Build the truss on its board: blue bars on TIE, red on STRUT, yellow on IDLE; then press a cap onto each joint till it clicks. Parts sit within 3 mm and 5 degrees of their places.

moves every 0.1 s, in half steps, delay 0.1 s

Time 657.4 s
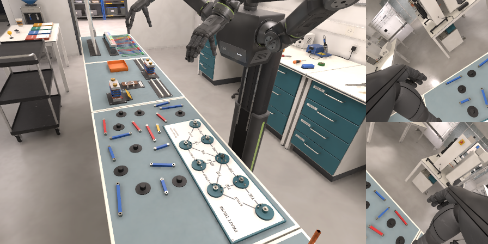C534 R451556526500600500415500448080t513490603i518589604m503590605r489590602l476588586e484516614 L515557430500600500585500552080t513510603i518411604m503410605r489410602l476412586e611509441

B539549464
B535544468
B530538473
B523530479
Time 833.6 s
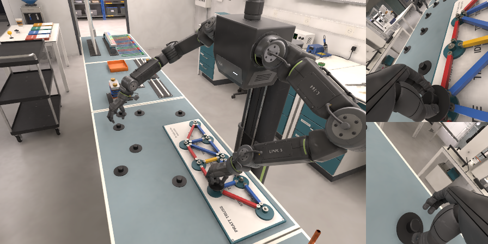C534 R416672511501600500422501438043t512512604i520568605m505568605r491534556l482533551e486598568 L536670404499600500593501464016t513477604i520449606m505448605r491465547l482465543e601576361

hold
hold
hold
L500502500503500499500
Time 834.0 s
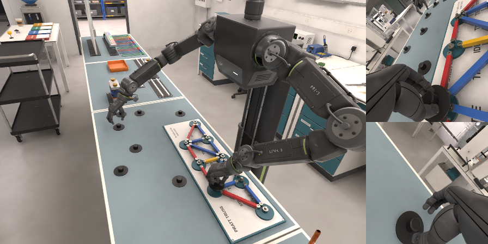C534 R414674511500600500422501438043t512512604i520568605m505568605r491534556l482533551e486598567 L536670404499600500593501464016t513477604i520449606m505448605r491465547l482465543e601576361

R502500501 L499506502504500499500
L499508502504500499500
L499508502
L502510501
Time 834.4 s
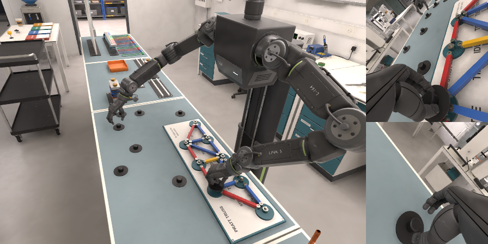C534 R414674511501600500422501438043t512512604i520568605m505568605r491534556l482533551e486598567 L536671404500600502593501464016t513477604i520449606m505448605r491465547l482465543e601577361

L502514501
L502522501
L502526501
L502524501
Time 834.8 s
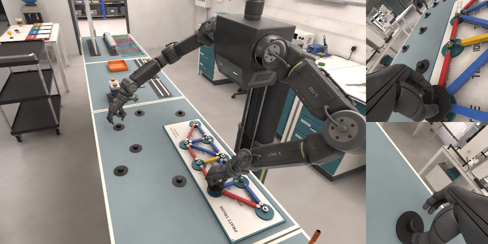C534 R414674511501600500422501438043t512512604i520568605m505568605r491534556l482533551e486598567 L536673405500600503593501463016t513477604i520449606m505448605r491465547l482465543e600578361

L502524501
L502524501
L503522499
L503516499
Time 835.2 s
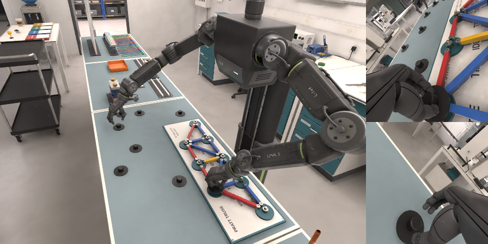C534 R415674511500600500422500438043t512512604i520568605m505568605r491534556l482533551e485598566 L536674405500600502593501464016t512478604i519450606m505449605r491465547l482465543e600579362

L503508499
L503502499
L503496499
hold
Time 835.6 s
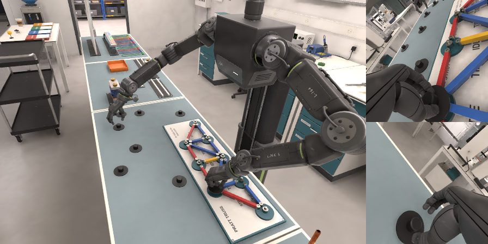C534 R414675511501600500422501438043t512512604i520568605m505568605r491534556l482533551e485598567 L536674405500600503593501464016t512478604i520449606m505449605r491465547l482465543e600579361

L502496501
hold
L502496501
hold
R502502501t500504500i500497500m500497500 Lt501486496i499508497m500507497r500499500
R504518501t500506500i500495500m500495500 L502498501t500495499i500503499m500502499
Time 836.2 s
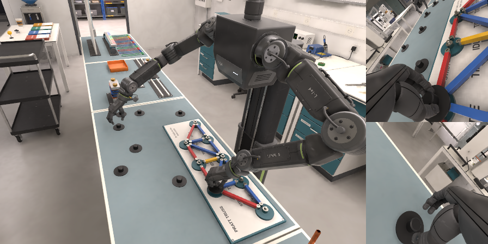C534 R414674511501600500422501438043t512512604i520568605m505568605r491534556l482533551e486598567 L536674404500600503593501464016t513478605i520449606m505448605r491465547l482465543e600579361

R504536501m500495500 Lt500501500i500499500m500499500r500501500
R504542501t500505500i500495500m500495500 Lt500501500m500499500r500501500
R504538501t500504500i500495500m500495500 Lt500502500i499498500m500498500
R504524501t500504500i500495500m500495500 Lt500502500i499498500m500498500
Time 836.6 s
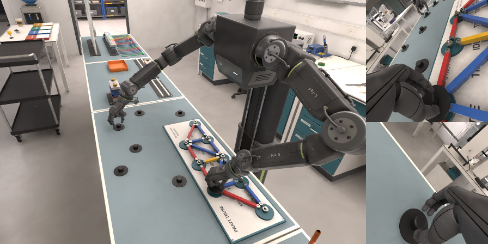C534 R415679511501600500422501438032t512517605i519563605m505562605r491534556l482533551e486600565 L536674404500600503593501464020t513479605i520447606m505447606r491465547l482465543e600579361

Rt500504500i500495500m500495500 L502494501t500505500i500493500m500493500r500500501l500501501
Rt500504500i500495500m500495500 L499478502500502500500t500510499i500487499m500489499r500500503l500500502
Rt500504500i500495500m500495500 L492462505500506500500t500509500i500487500m500489500r500501503l500501503
Rt500499500i500494500m500495500 L467456514500518500500t500505500i500492500r500501506l501502504
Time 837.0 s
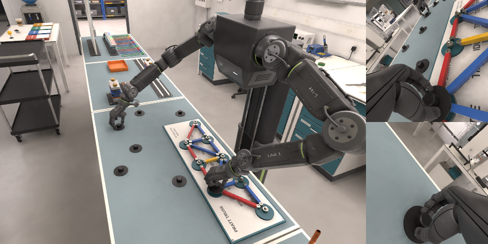C534 R415682511500600500422501438023t512521605i520557606m505556605r491534556l482533551e486602563 L536673404500600503593501463031t513484605i520441606m505440605r491465548l481465544e600578361

R502496501t500499500i500494500m500495500 L441462523500532500500t500501500i500497500l501502504e446494485
R500478500t501503499i500498499m500499499 L421474531500542500500e416506485
R503454499t501512498i500498499m500498499r500500499l500500499 L414486533498546499500m501499500r500500502e397508486
R519424494t502519495i499496498m500496498r500500497l500500498 L416494533497548501500l500500501e382502491
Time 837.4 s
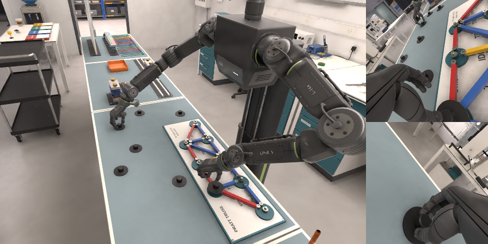C534 R415681511500600500422501438020t512520605i520552606m505552606r491534556l482533551e486602564 L528667408500600503586501450043t513489604i520433606m505433606r492467554l482467548e593576359

R543410486t502521494i499492498m500493497l501500498 L418498532497548501500r500500501l500500501e372492496
R578426473t502518494i498490497m500492496l501500498 L419498530499548502500l500500501e365484504
R606456460t502518494i498489497m500490496r500500498l501500498 L418502528497546501500e374492514
R624482451r500500498 L425516526497542501500
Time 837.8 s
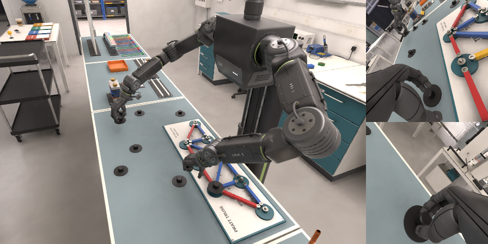C534 R419670510500600501422500438017t513524604i520554606m505553605r492534553l482533549e488596572 L515666412501600501571500430043t513489604i520433606m506433606r492467555l482467549e572576358

R632494448r500500498l500500498 L439530523499536502500
R632498446 L462538516499526502500
R634500446m499491496r500500498l500500498 L481536510501516503500
R634498446 L496526505
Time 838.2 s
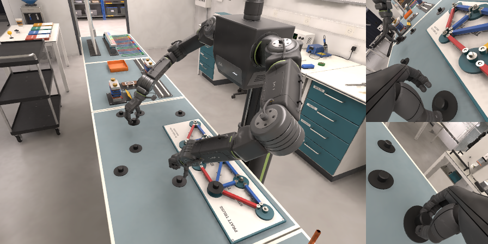C534 R442666500500600501422500438016t513524604i520554606m505553605r492534551l482533546e495598578 L501671417501600500551500414043t513489604i520433606m506433606r492467555l482467550e556579362

R634498446
R632500448r500501498l500501498
R630500447
R630500447
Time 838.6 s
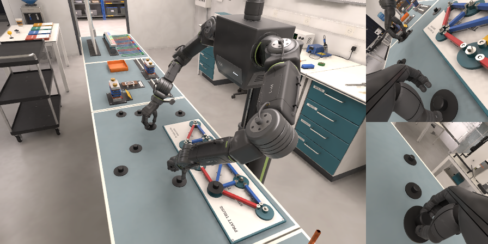C534 R465666491500600500422500438016t513524604i519554606m505552605r492534549l482533545e501605577 L500674417500600501548500412043t513489604i520433606m506433606r492467555l482467550e555582364

R632500448
R632500448t501518494r500501499l500501499e550556463
R629500449e551554459
R617504453
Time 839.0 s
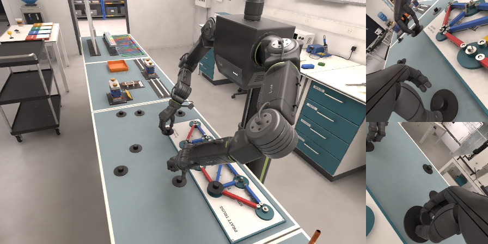C534 R487666482500600500422500438016t512524604i519554606m505552605r492535548l482534543e510615572 L500674417500600501548500412043t513489604i520433606m506433606r492467555l482467550e555582364

R602510460
R572520473 L502498501
R544526484
R521522495
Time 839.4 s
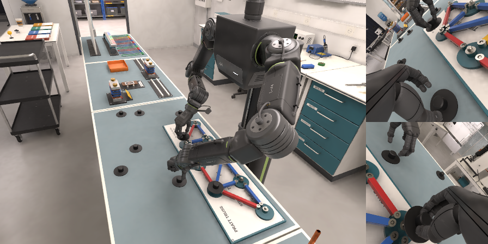C534 R504667475500600500422500438016t512524604i519554606m505552605r492535547l482535543e519623565 L500674417500600501548501412043t513489604i520433606m506433606r492467555l482467550e555582364

R509512499498498499500
hold
hold
hold
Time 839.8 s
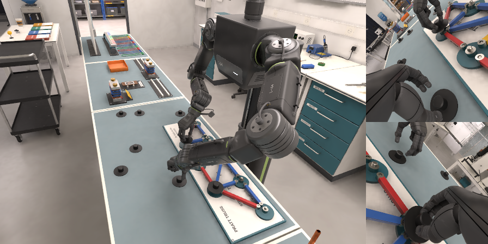C534 R507671473500600500422500437016t512524604i519554606m505552605r492535547l482535543e521624564 L500674417500600501548501412043t513489604i520433606m506433606r492467555l482467550e555582364

R499500502496500499500
R497502503494500498500
R497504503494500498500
R499508502
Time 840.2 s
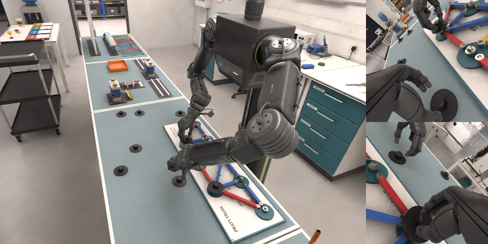C534 R507671473501600498422500437016t512524604i519554606m505552605r492535547l482535543e520623565 L500674417500600501548501412043t513489604i520433606m506433606r492467555l482467550e555582364

R502512501
R502516501
R501520503
R501524503
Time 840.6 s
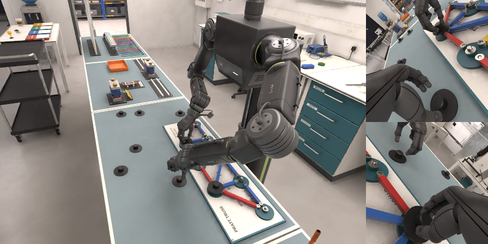C534 R507673473502600497422500437016t512524604i519554606m505552605r492535547l482535543e521623566 L500674417500600501548501412043t513489604i520433606m506433606r492467555l482467550e555582364

R501524503
R501526503
hold
hold
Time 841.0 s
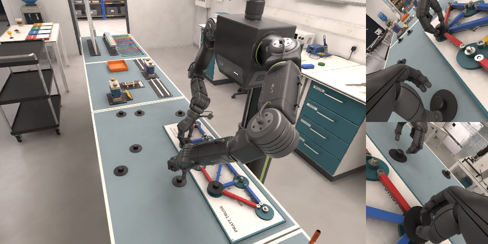C534 R507674473501600496422499437016t512524604i519553606m504552605r492535547l482535543e521623565 L501674417500600500548501412043t513489604i520433606m506433606r492467555l482467550e555582364

R501516503
R501508503
R501502503
R501496503
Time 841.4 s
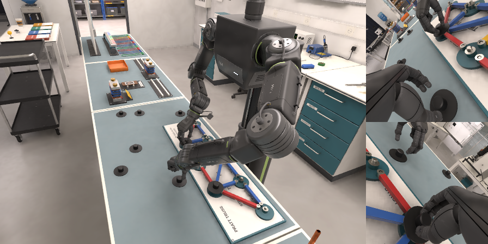C534 R507674473502600497422499437016t512523604i519553606m504552605r492535547l482535543e521623565 L500674417500600501548501412043t513489604i520433606m506433606r492467555l482467550e555582364

hold
R501494503
hold
R501496503
hold
Rt502514496i499492497m500493497r500501500 L503502503t500497500i500503500m500503500
Rt500505499i500497499m500498499r500501500 L503518503t500495500i500505500m500506500
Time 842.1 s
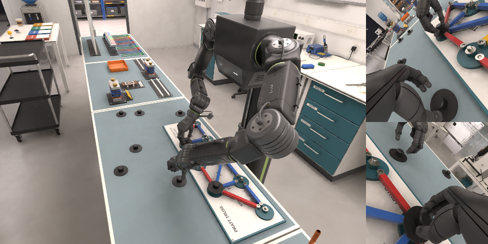C534 R507674473502600497422500437016t512524604i519554606m504552605r492535547l482535543e521623565 L500674417500600501548501412043t513489604i520433606m506433606r492467555l482467550e555582364

R501498503t500499500i500501500m500501500r500499500 L503536503t500495500i500505500
Rt500499500i500501500m500501500r500499500 L501544503t500495500i500506500m500506500
Rt500498500i500502500m500502500 L501540503t500496500i500506500m500506500
Rt500498500i500502500m500502500 L501524503t500496500i500506500m500506500
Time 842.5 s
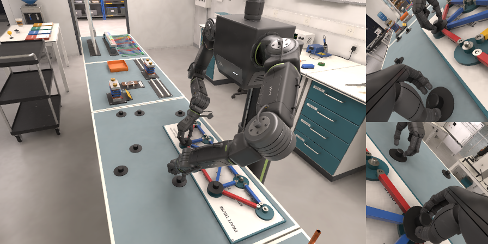C534 R507674473502600497422499437019t512522605i520555606m505554605r492535547l482535543e521623566 L501678417500600501548501412034t513485604i520437606m506438606r492467555l482467550e555585365

R501494503t500494500i499507500m500506500r500500501l500500501 Lt500496500i500506500m500506500
R499478504t500490500i500511500m500511500r500498502e488494504 Lt500496500i500506500m500506500
R491460512m500511500r500499505l500499503e481488512 Lt500496500i500506500m500506500
R467454537m501507500l501498505e468468535 Lt500496500i500507499m500506499
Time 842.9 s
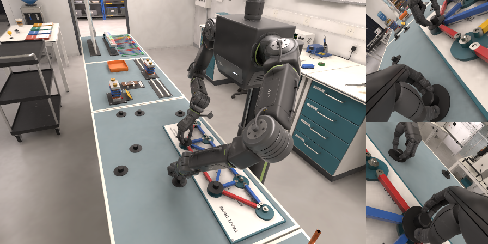C534 R507673474502600497422499437031t512517605i519562606m505560606r492535548l481535543e521623566 L501682417500600501548501412021t513480604i520446606m506446606r492467555l482467550e555588366

R442460566t501498500r500500503e459446562 L501496503t500499500i500503499m500502499
R421474589r500500502l500500503e452422580 L501478503t501492498i500504499m499504498
R413488598r500500502l500500501e453408583 L504454501t501484496i499506498m499506497r500500498l501500498
R410496603502500501500l500500501 L521424501t502479494i498508497m499508496e512438472
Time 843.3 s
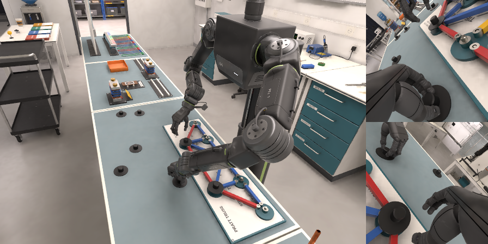C534 R500667481502600497422499437043t512511604i520567606m505567606r492534552l482533548e514615575 L501682417500600501548501412019t513481605i520449606m506448606r492467555l482467550e555587366

R408498603r500500502l500500501 L545410499t502481494r500500497
R408498603l500500501 L583426500t502481494i498510497m500510496l501500498
R408498603501502503500l500500501 L615456499501500498500t501481494r500500498
R410498603 L636482500r500500498l500500498e610484478
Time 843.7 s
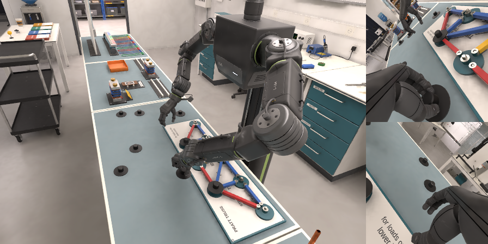C534 R482666500502600498422500437043t513511605i520567606m506567606r492534555l482533549e508598588 L507668417499600500548500412016t513478604i520449605m505449605r492467552l483467547e560576360

R410498603 L642494500e618490485
R408498603502500501500 L642500500r500500498l500500498e619492494
R406498600 L640500500501500498500e621486501
R406500602504500501500 L640500500r500499498l500499498
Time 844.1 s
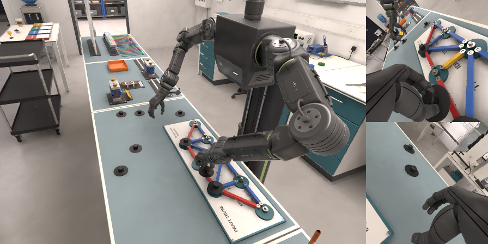C534 R466666518501600498422500437043t513511605i520567606m506567606r492534555l482533550e505582594 L530666417500600500548500412016t513478604i520449606m506449606r492467551l482467545e580573357

R408500603 L639500499
R408500603 L628506499501500498500
R411502600 L611512500
R420516586 L577522498r500499499l500499499
